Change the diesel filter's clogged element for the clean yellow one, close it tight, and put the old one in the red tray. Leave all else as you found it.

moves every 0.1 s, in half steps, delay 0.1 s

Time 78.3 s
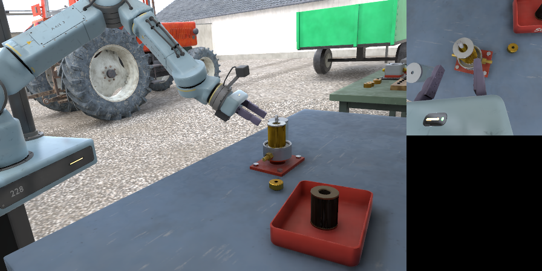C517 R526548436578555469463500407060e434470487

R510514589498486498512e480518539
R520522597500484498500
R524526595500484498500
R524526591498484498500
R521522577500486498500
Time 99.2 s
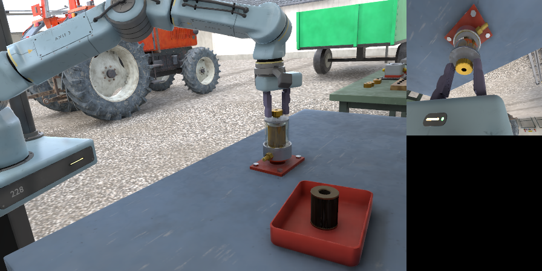C517 R533546434500600500406500465037e454481451

R502500500500502500496
R506500500500500500463
R504500500500500500500
hold
hold
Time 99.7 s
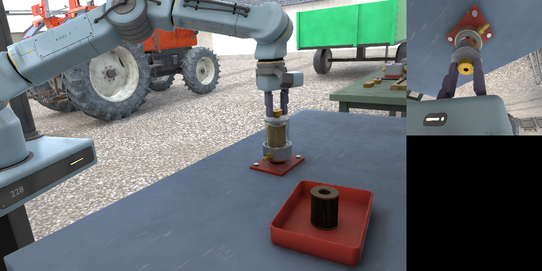C517 R534546434500600500406500465029e455482450

R498500500500508500500
R498500506500546500500
R498500510500586500500
R499500512498602500500
R503500512498606500500
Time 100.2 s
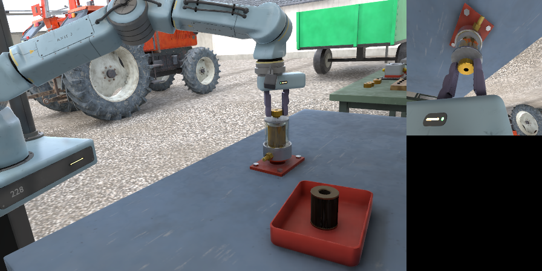C517 R534546435500600500400500508028e455483453

R505500512498606500500
R510500510498606500500
R512500509498604500500
R514500507498602500500
R514500503498600500500
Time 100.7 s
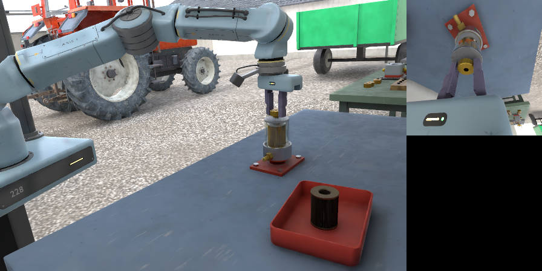C517 R535546439500600500453499588028e456489458

R516500501498600500500
R516500497498600500500
R516500495498602498500
R516502493496600498500
R515502489496600500500
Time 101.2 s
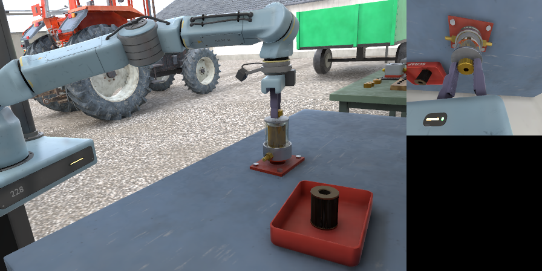C517 R538546439500600501546499589028e458497455

R513502487498600500500
R511502484498600500500
R507502484498602500500
R505502482498600500500
R501502482498602500500
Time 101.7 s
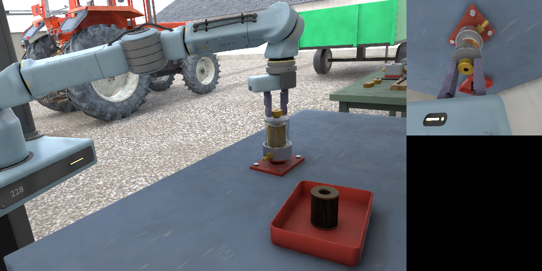C517 R541546436500600501599500513028e460502450

R499502482496604500500
R497502482498604502500e498500500
R493502484498606500500e499500512
R491502486498606500500e497504520
R489502487498608502500
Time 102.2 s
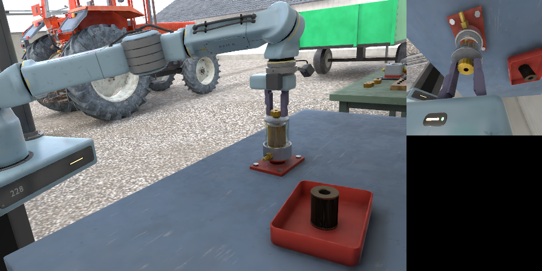C517 R540546433500600500565500424028e460503450

R486502491498606500500
R486502493498606500500
R488502497498586502500
R492502498498544500500
hold
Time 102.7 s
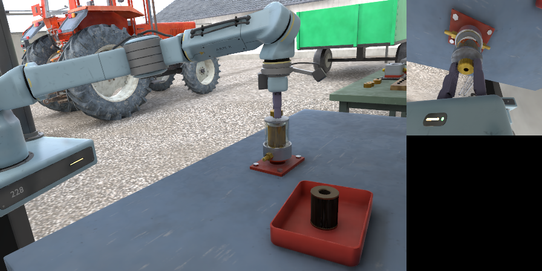C517 R537546432500600500482500402028e459505456

hold
R498502498500498502510
R498502498500498502509
hold
hold
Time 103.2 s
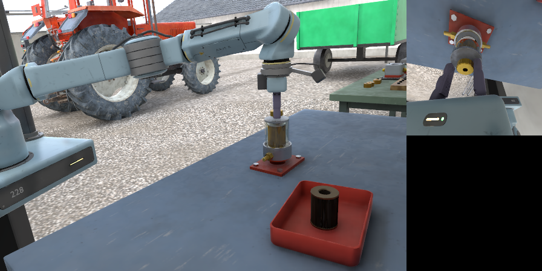C517 R536546432500600500480500402037e459506457

hold
R500500496500490500500e500490498
R502500494500476500500e498480494
R508498494500442500500
R514500501500406500500
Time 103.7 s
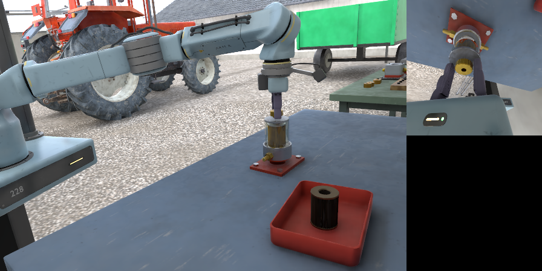C517 R537546431500600500495500400037e459504456

R516500505500390500500
R516500507502388500500
R514500511502388500500
R509500512500388500500
R505500516500390500500
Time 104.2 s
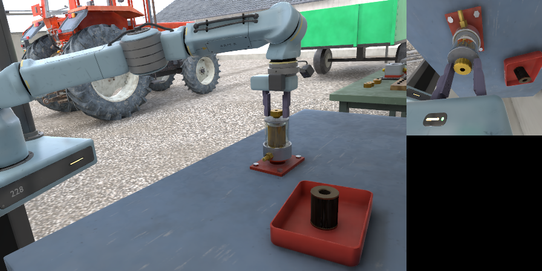C517 R541546433500600500584500445037e461502448

R503500514502396502500
R501500514500398502500
R497500514500402500500
R495498518502402500500
R491498514502402500500
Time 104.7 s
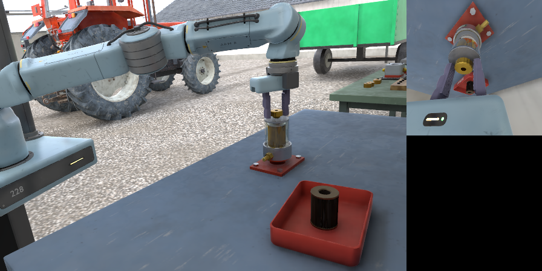C517 R541546437500600500592500539037e461501447

R490500510500402500500
R488500509500402500500e491472528
R488500505500402500500e491468520
R486500503500408500500e493474522
R486500503500414500500e491478522
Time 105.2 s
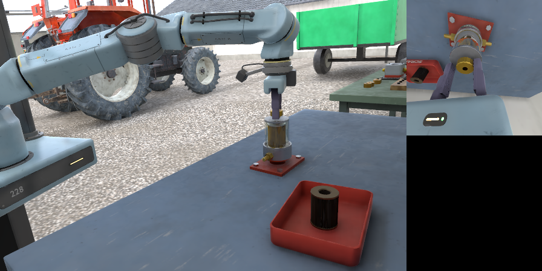C517 R538546439500600500524500597037e458495454

R488498501500418500500
R486500495500410500500
R486500495500402500500
R486500491500398500500
R488498489500396500500
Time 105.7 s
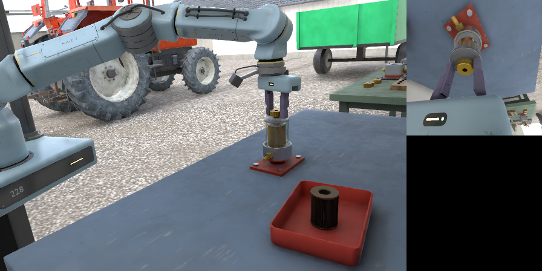C517 R535546439500600500442500581037e456488458

R491500486500396500500
R495500486502394500500
R499500484502392502500
R501498482500392500500
R503498488500414500500
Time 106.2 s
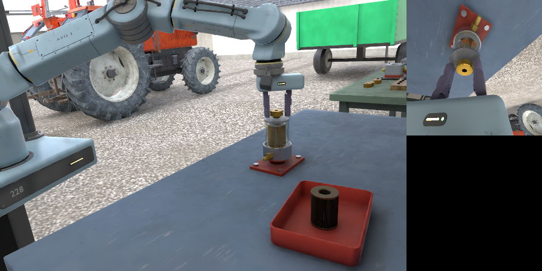C517 R533546435499600500400499494037e454482453

R500498494500458500500
hold
hold
R500500500500500500500
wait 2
R502500502500500500496
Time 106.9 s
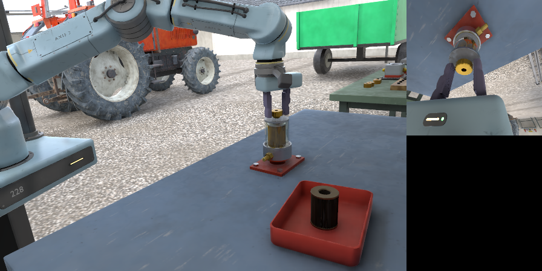C517 R533546434500600500406500465037e454481451

R506502502500500500463
hold
hold
hold
R498502500500508500500
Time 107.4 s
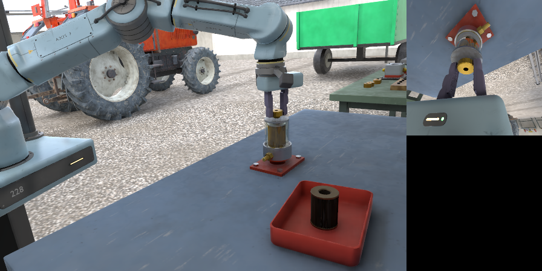C517 R534546434500600500406500465028e455482451

R498502504500546500500
R498502510500586500500
R499502512500604500500
R501502512498608500500
R506502510498608500500
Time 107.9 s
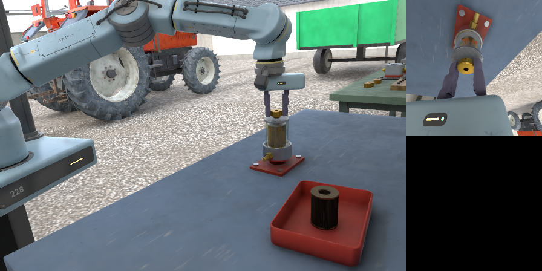C517 R534546436500600500404500527028e455484454

R508502510498608500500
R510502508498604500500
R512502507498604500500
R514502503498602500500e508526490
R514502501498602500500
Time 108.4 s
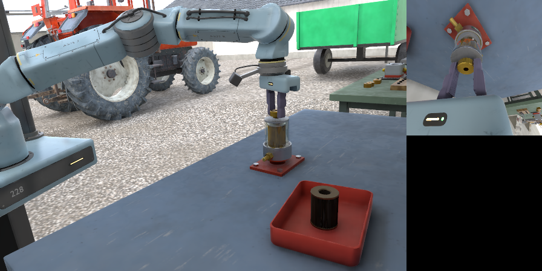C517 R536546439500600500470500595028e456491458

R514502499498602500500
R514502495498602500500
R514502493498604500500
R512502491498602500500
R511502488498602500500
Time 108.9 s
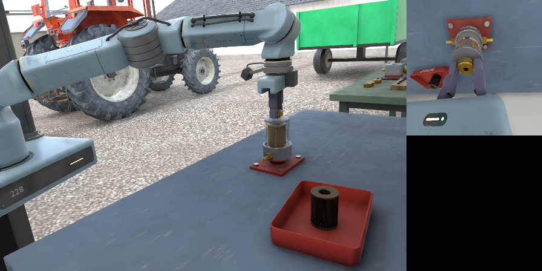C517 R539546438500600501562500578028e459498453

R509502486496600500500
R507502486496600500500
R505502484498602500500
R501502484498604500500
R499502484498606500500
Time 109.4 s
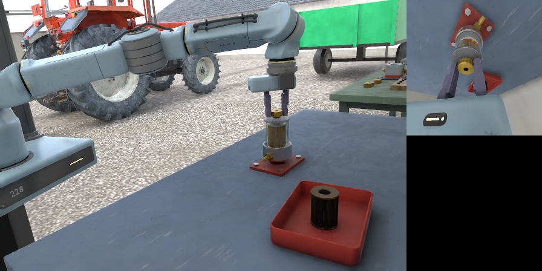C517 R541546435500600500600500494028e460502449

R495502486498606500500
R493502486498606500500
R491502488498608500500
R488502489498608500500
R488502493498606500500e497504524
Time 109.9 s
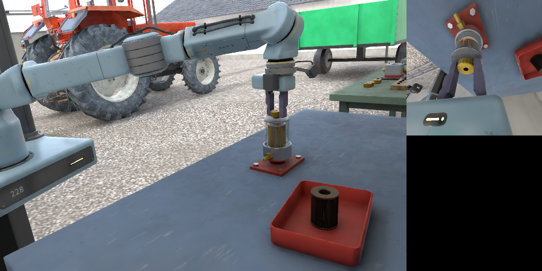C517 R539546432500600500548500413028e460504452

R486502495498608500500
R488502497498588500500
R494502500498546500500
hold
hold
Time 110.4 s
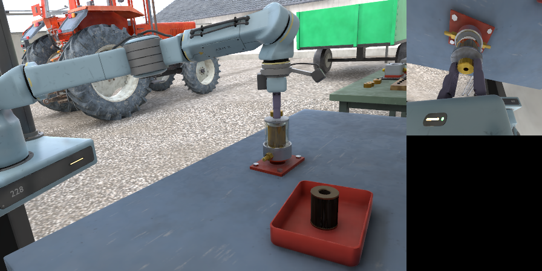C517 R536546432500600500480500402028e459505457

R500502498498498500510
R500502498498498500509
hold
R500500500500500500500
hold
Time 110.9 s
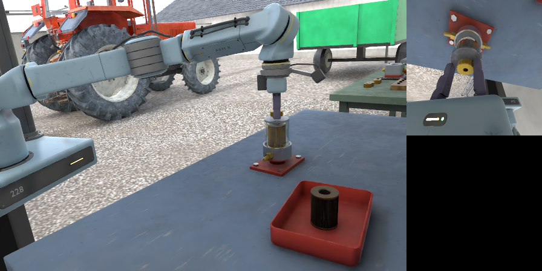C517 R536547432500600500481500402037e459506457

R500500496500490502500e500490492
R502500494500474502500
R508498496500442500500e501480482
R514500501500408500500
R516500505502390500500
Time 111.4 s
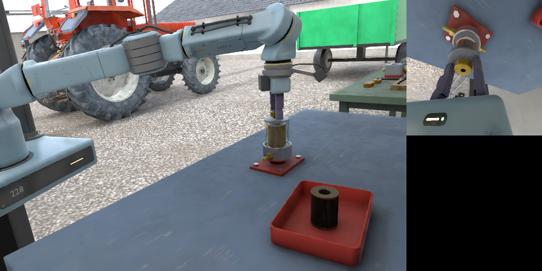C517 R538547431500600500513500401037e459503455

R516500507502386500500
R514500511502388500500
R509500514500388500500
R505500514500392500500
R503500516500396500500
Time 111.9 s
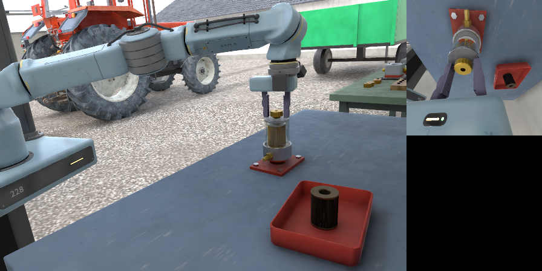C517 R541547434500600500593500464037e461502447

R501500514502398502500
R497500516502400502500
R495500514500402500500
R491498516500402500500
R489500512500402500500
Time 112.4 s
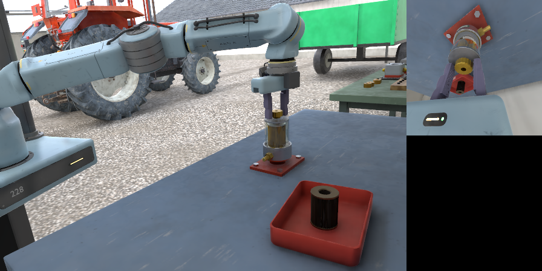C517 R541546438500600500583500556037e460501448

R488500507502402500500
R486500507500402500500
R488500503500408500500
R488498501500416500500
R488500499500416500500
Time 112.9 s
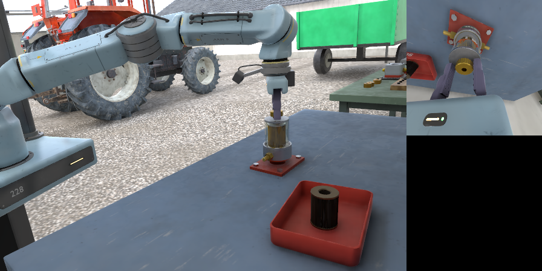C517 R538546440500600500509500600037e458495456

R486498497500408500500
R486500495500402500500
R486500491500398500500e490462494
R488500489500398500500e493464486
R491498486502396500500e495472484
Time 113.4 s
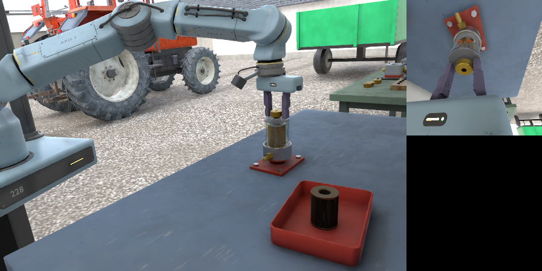C517 R534546438500600500426500568037e455486457

R493500486500396502500e497480482
R497500484500394500500
R501500482502392500500
R503498486502412500500
R502500494500454500500
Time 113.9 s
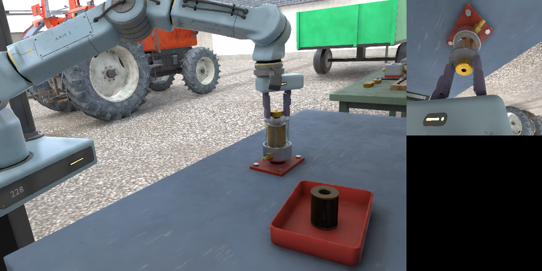C517 R533546434500600500403500476037e454481451

hold
hold
hold
R502500500500500500496
R504498502500500500463
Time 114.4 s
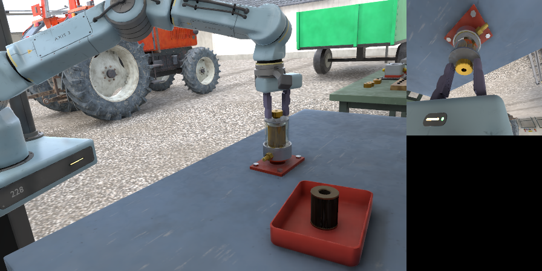C517 R533546434500600500406500465037e454480450

R504500500
hold
hold
R500500500500508500500
R498500504500546500500
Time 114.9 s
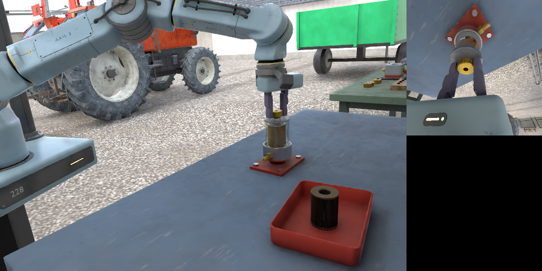C517 R534546434500600500406500465028e455481450

R498500508500586500500
R500500510498604500500
R504500510498608500500
R506500510498608500500
R508500508498606500500
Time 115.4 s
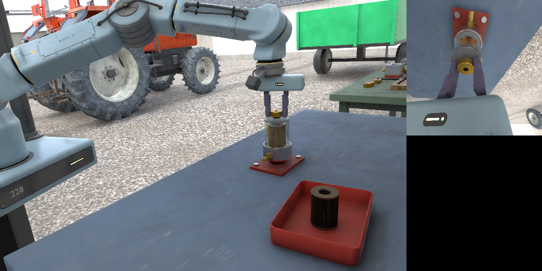C517 R534546437500600501411500546028e455484455

R510500506498604500500
R512500505498602500500
R512500503498602500500
R512500501498602502500
R512500497498600502500
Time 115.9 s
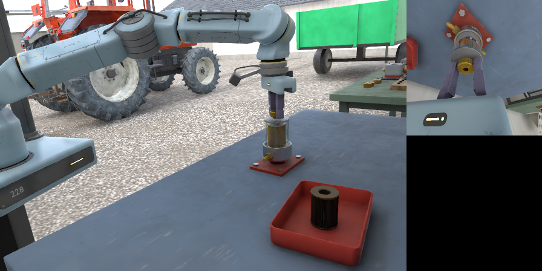C517 R537546439500600501489499599028e457492457

R512500495498602500500
R512500493498602500500
R510500490498600500500
R511500488498600500500
R509500486498600502500
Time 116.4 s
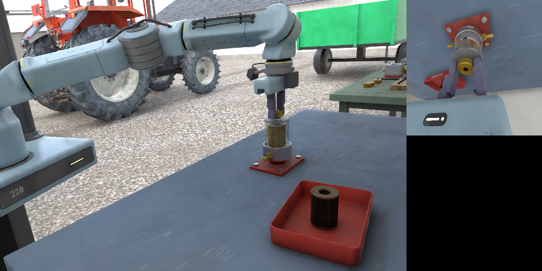C517 R540546438500600501576499565028e459499453

R507500484498602502500
R503500484498602500500
R501500484498602500500
R499502484498604502500
R497502484498604502500e498500500
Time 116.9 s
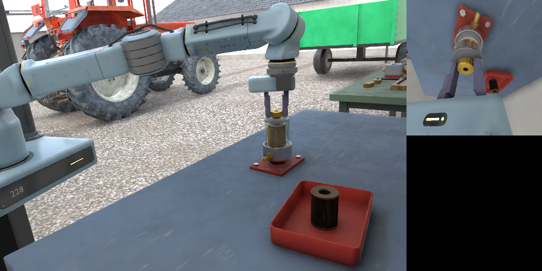C517 R540547435500600501597500474028e460502449

R493502486498606502500e497500512
R491500488498606500500e499504520
R488500489498606500500
R488500491498606500500
R488500493498608502500
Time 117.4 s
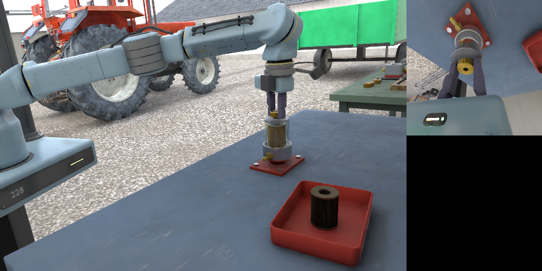C517 R538547432500600501530501405028e460504453

R490500496498586502500
R494500498498546500500
hold
hold
R500500496498500500510
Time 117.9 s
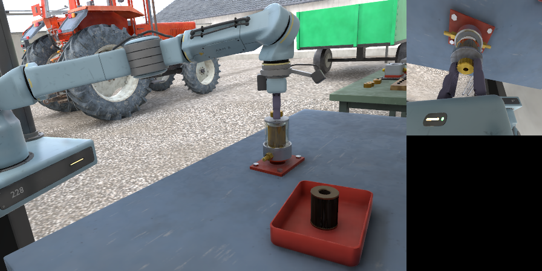C517 R536547432500600501480501402028e459506457

R500500496498500500509
hold
hold
R500500502500498500500
R502500498500488500500e500490496
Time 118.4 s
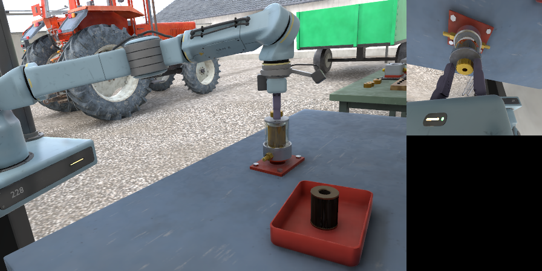C517 R536547431500600500480500402037e459506457

R502500494500474500500e500480492
R508500494500442500500
R514502501500408500500
R516500505502392500500
R514498509502386500500
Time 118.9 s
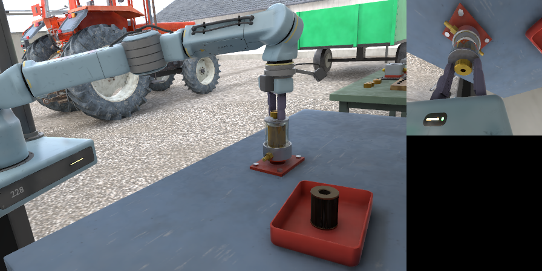C517 R539547431500600500533500406037e460503453

R514500511500386500500
R511500515500388500500
R507500514500392502500
R503500514502394502500
R499500514502400500500
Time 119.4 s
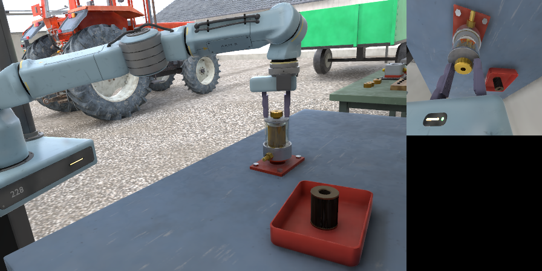C517 R542547434500600500599500483037e461502445

R497500516500400500500
R493500518500400500500
R493500512500404500500
R489498512502402500500e491472526
R488500509500402500500
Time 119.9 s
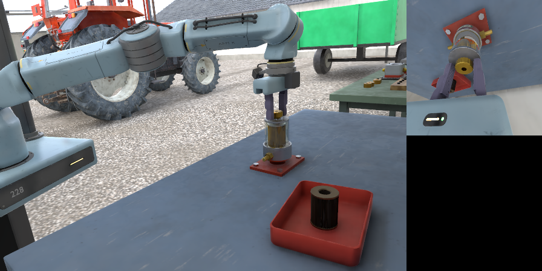C517 R540547438500600500572500570037e460500450

R486500507500402500500
R486500505500408502500
R488498501500416502500
R488498497500418500500
R486500497500412500500
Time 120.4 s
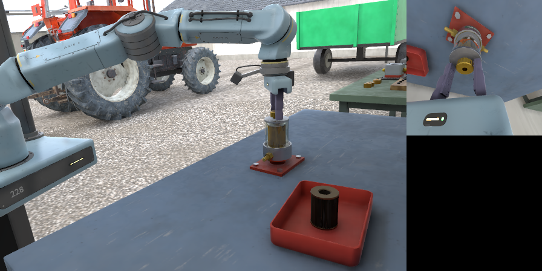C517 R537546440499600500492500600037e457493456

R486500495500402500500
R486500493502396500500
R488500489502396500500
R491498486500396500500
R495500486500396500500
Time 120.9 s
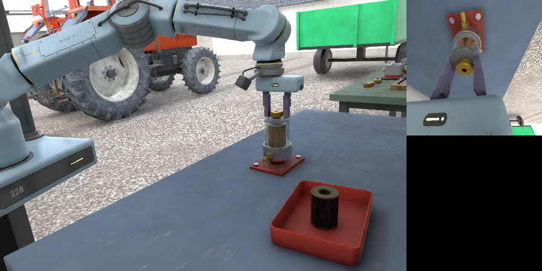C517 R533547438500600500415500552037e455485456

R497500484502394500500
R501500482502392500500
R503498486500412500500
R502498494500456500500
R500500500
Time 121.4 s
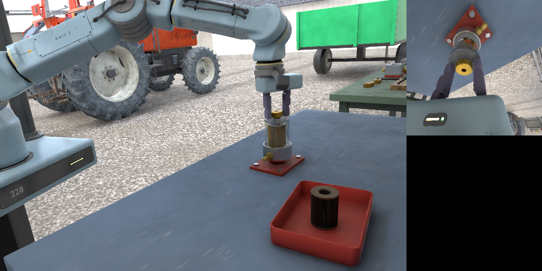C517 R533546434500600500406500466037e454481451

hold
hold
R504500500500502500496
R506500500500500500463
R504502500500500500500
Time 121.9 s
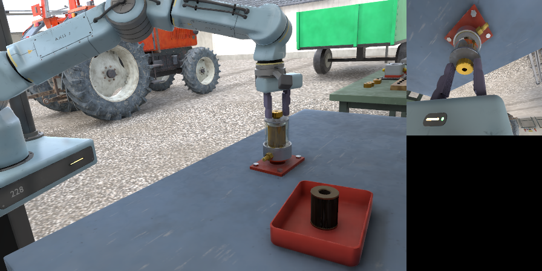C517 R534546434500600500406500465034e455481450

hold
R498500500
hold
hold
R498500502500508500500
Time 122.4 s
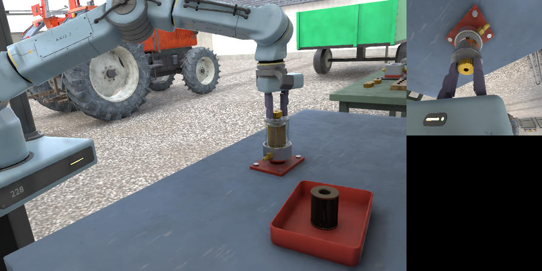C517 R534546434500600500406500465028e455481450

R496500506500546500500
R496500510500586500500
R499500512498604500500
R501500514498610500500
R505500512498606500500
